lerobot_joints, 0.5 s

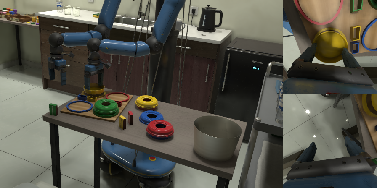R joints 0 17 79 0 -96 0, 539 -215 67, 0 0 -100, 0 100 0, 94. L joints -36 13 83 0 -96 -50, 432 -39 60, 0 1 -100, 100 7 0, 84. Torso joints 729. Base. Camera 1424 1099 653, -72 -58 -38, -65 76 7
{"right_j1.pos": -0.2, "right_j2.pos": 16.7, "right_j3.pos": 79.0, "right_j4.pos": 0.0, "right_j5.pos": -95.7, "right_j6.pos": 0.2, "right_grip.pos": 100, "left_j1.pos": -36.0, "left_j2.pos": 12.6, "left_j3.pos": 83.5, "left_j4.pos": -0.2, "left_j5.pos": -96.3, "left_j6.pos": -50.1, "left_grip.pos": 89, "t1.pos": 728.7, "forward.pos": 0.0, "left.pos": 0.0, "turn_left.pos": 0.0}

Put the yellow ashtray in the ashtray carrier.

{"right_j1.pos": -0.2, "right_j2.pos": 16.7, "right_j3.pos": 79.0, "right_j4.pos": 0.0, "right_j5.pos": -95.7, "right_j6.pos": 0.1, "right_grip.pos": 100, "left_j1.pos": -35.9, "left_j2.pos": 12.8, "left_j3.pos": 80.3, "left_j4.pos": -0.2, "left_j5.pos": -93.3, "left_j6.pos": -49.6, "left_grip.pos": 81, "t1.pos": 728.8, "forward.pos": 0.0, "left.pos": -0.1, "turn_left.pos": 0.0}
